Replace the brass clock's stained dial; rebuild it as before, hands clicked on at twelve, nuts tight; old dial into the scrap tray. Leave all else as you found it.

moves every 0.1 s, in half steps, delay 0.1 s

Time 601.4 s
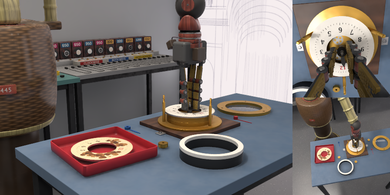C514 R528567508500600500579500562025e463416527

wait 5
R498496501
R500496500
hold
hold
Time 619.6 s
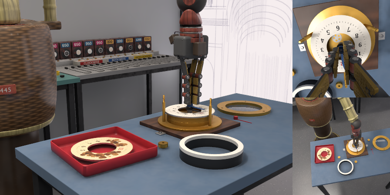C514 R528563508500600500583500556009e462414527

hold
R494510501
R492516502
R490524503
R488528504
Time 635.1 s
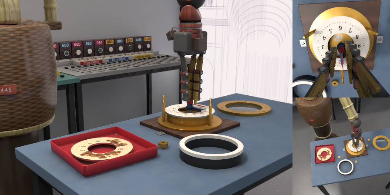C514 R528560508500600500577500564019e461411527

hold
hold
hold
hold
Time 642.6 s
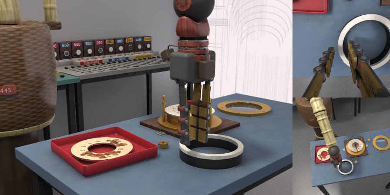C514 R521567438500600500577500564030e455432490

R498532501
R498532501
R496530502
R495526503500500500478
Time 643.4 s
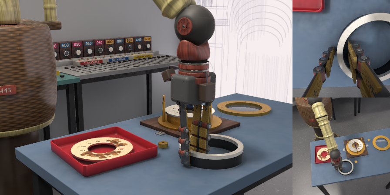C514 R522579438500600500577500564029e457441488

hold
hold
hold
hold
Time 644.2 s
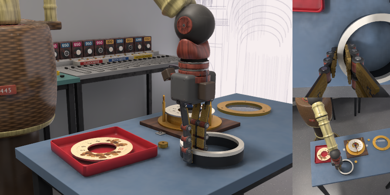C514 R522578438500600500577500564015e456439489

R496398530
R493396549
R490410574
R487432593
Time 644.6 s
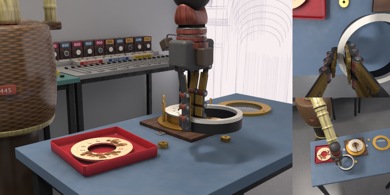C514 R521558444501600499577500564015e453422494

R486462605
R487484614
R486496617
R486496617
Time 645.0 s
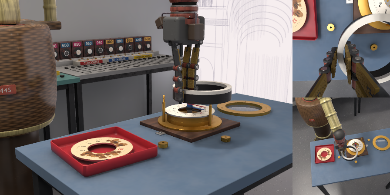C514 R519550465500600499577500564015e451408506

R486496617
R486498612
R487506589
R491516559
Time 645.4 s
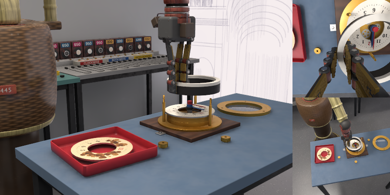C514 R516550490500600499577501564015e451402519

R495518528
R498510508
R497500499
hold
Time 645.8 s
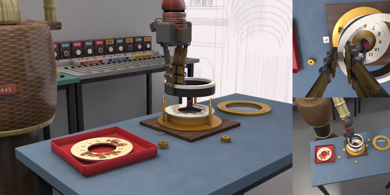C514 R516553498500600499577501564015e452403522

hold
hold
R498502501
R498512501
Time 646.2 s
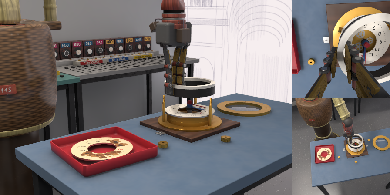C514 R516554498500600500577500564015e452403522

R498518501
R498518501501500497500
R498514501
R496510500
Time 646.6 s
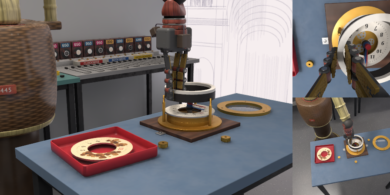C514 R516557498500600500577500564015e454405522

R496506502
R496504502
R496502502
hold
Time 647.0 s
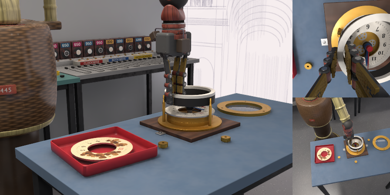C514 R516560498500600500577500564015e455407521

hold
hold
R498504501
R498514501
R496522502
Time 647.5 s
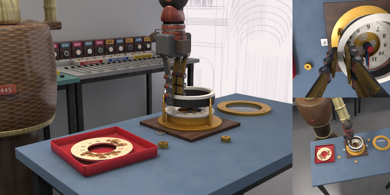C514 R516561498500600500577500564015e455408521

R498522501
R496516502
R498508501
hold
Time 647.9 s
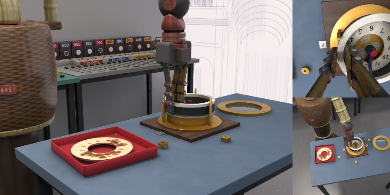C514 R516567498500600500577500564015e457412520

hold
hold
hold
R496498500500500500512
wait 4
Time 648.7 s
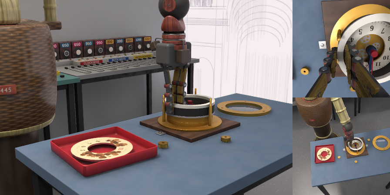C514 R516567498500600500577500564015e457412520

hold
hold
hold
hold
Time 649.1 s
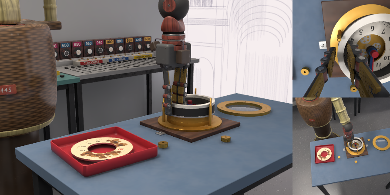C514 R515568497500600500577500564024e457412520

R498496501
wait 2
R496484502
R496472502
R498458501
R498450501500500500521
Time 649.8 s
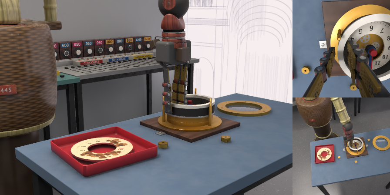C514 R516566498500600500577500564027e456410520

R504436507
R513430516
R541446537
R568470559
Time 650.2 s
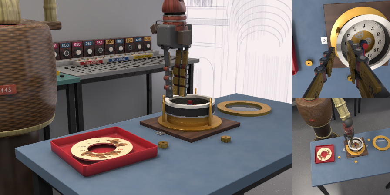C514 R517553499500600500577500564027e452403523

R583490573
R586494574
R583496573
R580494573
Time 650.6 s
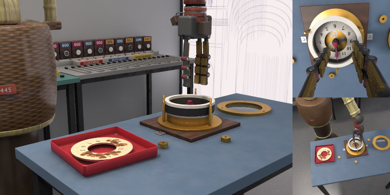C514 R534550513499600500577501564048e460407531

R580496573
R579504571
R574528565
R564554559
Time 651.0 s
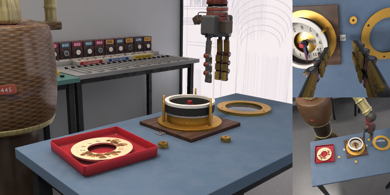C514 R552550528499600500577501564048e468416539

R553576548
R542580539
R523570522
R507548510
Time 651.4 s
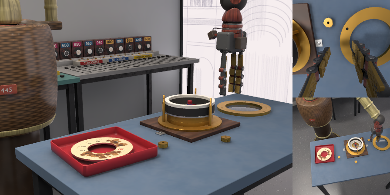C514 R564565538499600500577501564048e477435545

R499522503
hold
hold
R496508500
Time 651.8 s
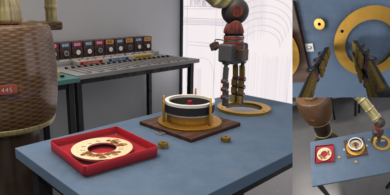C514 R566572540500600500577500564048e479440546

R497520499
R497526499
R498522501499502498477
R496516502
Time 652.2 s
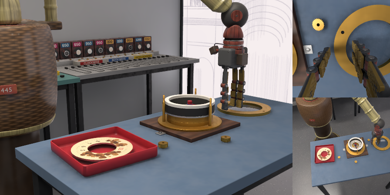C514 R566575540500600500577500564048e480444545

R496510502
hold
R496498500
hold
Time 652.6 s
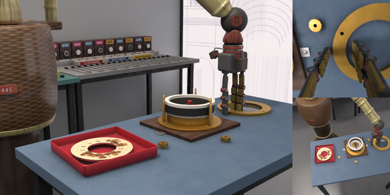C514 R566579540500600500577500563048e480446546

hold
hold
hold
R496486502500500500500
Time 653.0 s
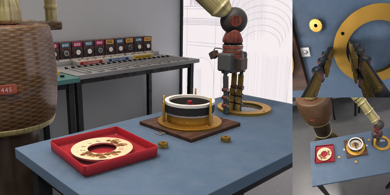C514 R566579539501600500577500563034e480446545

R496472500
R495442498
R492418493
R474402482
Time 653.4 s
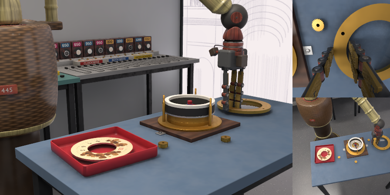C514 R565577539500600499577501564033e479442546

R455402467
R444410455
R437424447
R426448440
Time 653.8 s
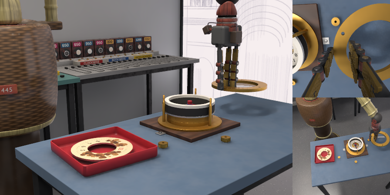C514 R558556533501600499577500564033e472422542

R418472433
R413488431
R415492430
R415494430
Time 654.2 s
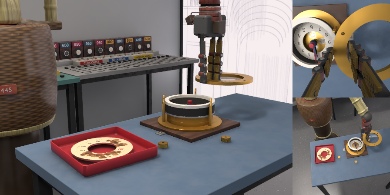C514 R542550519501600500577500564033e463409535

R415494430
R413496431
R419496435
R436506448
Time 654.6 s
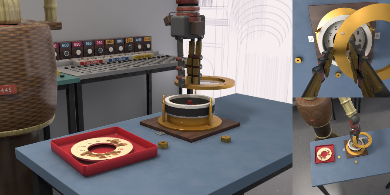C514 R524550504501600500577500564033e454402527

R457514466
R479514486
R495508498
R499498503
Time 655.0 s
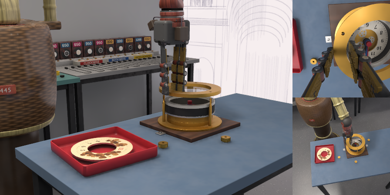C514 R514553496500600500577500564033e451402522

hold
R496492500
hold
hold
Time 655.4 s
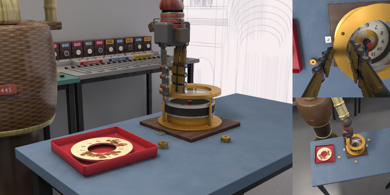C514 R514553496500600499577501564033e451402522

hold
hold
R498494501
R498494501
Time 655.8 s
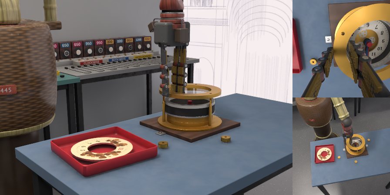C514 R514554496500600499577501564033e451402522

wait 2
R498496501503500496500
R498500501
R496502502
R496500502
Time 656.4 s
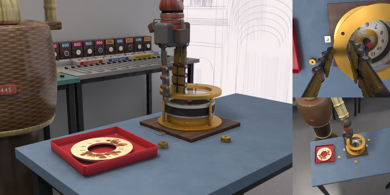C514 R515554496501600500577499564033e451403521

R498498501502498499500
R498498501
R496500502
hold
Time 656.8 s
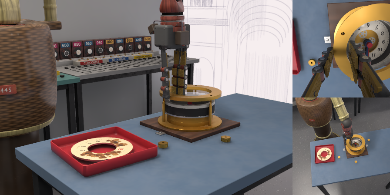C514 R515555496500600501577500564033e452404521

hold
hold
hold
R498504501
R498512501
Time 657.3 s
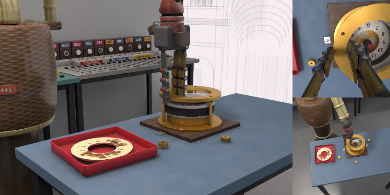C514 R515556496500600500577500564033e452404521

R498514501
R498506501
R496500502
hold
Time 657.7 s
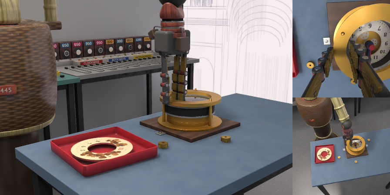C514 R515559496500600500577500564033e453406520

R498496501
hold
hold
R498498501500500500511
hold
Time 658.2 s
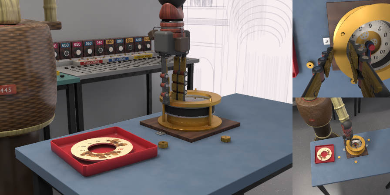C514 R515559496500600500577499564033e454406520

R496498502
hold
hold
hold
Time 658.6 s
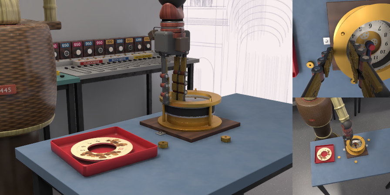C514 R515559496500600500577500564037e454406520

hold
hold
hold
hold
R496486502
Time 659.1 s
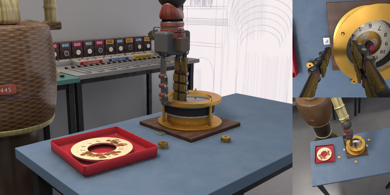C514 R515559496500600500577499564044e454406520

R496472497500500500493
R495452482500494500500
R488444461500488500500
R481462431500484500500
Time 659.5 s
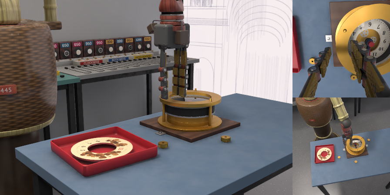C514 R514553494500600500575499566044e452403520

R474490405498482501500
R475526400498482501500
R479552411500482500500
R480572429500482500500
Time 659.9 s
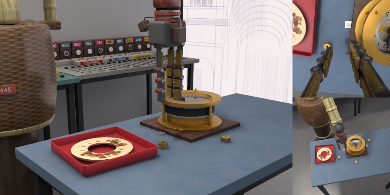C514 R510554475500600501566499576037e448404511

R482576442497482499500
R487566464497486499500
R491548484497492499500
R495524496
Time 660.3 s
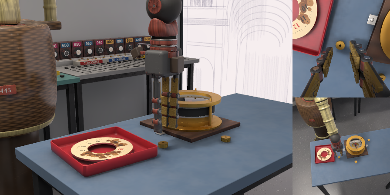C514 R507569464500600501557499582037e451416501

hold
hold
hold
hold
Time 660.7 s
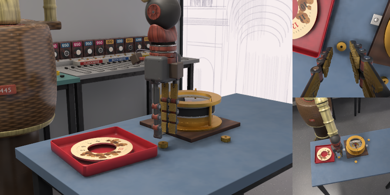C514 R507571464500600500556500583037e452419500

hold
R498508501
R496518502
R496526502
R498524501499500498477
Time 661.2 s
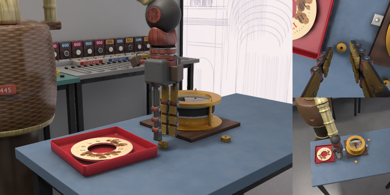C514 R507574464500600500556500583037e452421500

R498520501
R496512502
hold
R496498502
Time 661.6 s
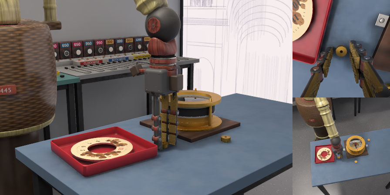C514 R507579464500600500556500583037e454424499

hold
hold
hold
hold
